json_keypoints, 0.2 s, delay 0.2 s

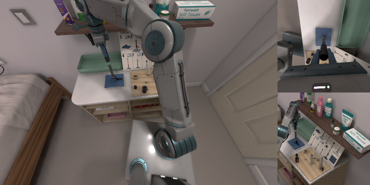R 459 416 961, 1 0 -100, 93 37 1, 25. Camera -7 159 1304, 53 6 -84, 12 -99 0
{"arm": {"points": [458.2, 415.6, 1080.5, 438.4, 407.6, 960.3, 480.1, 424.3, 960.7]}}

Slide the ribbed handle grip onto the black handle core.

{"arm": {"points": [458.9, 415.6, 1066.8, 449.7, 411.6, 946.8, 468.4, 419.1, 946.8]}}
